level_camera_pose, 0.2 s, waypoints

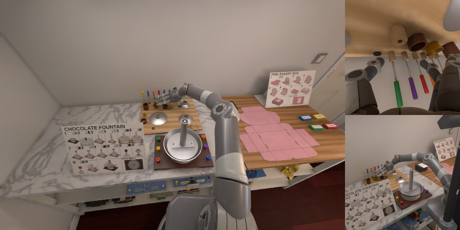R -36 718 896, -51 72 48, -83 -26 -49, 96, tips 0 -61 176, 30 119 162, 0 58 178, -30 123 158. Base. Camera 782, 0 71 70, 100 0 0
R491680474449572548417474451096t500500500i500500500m500500500r500500500 B500500500

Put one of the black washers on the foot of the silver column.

R491681474449572548417474451097i500506494r500502498
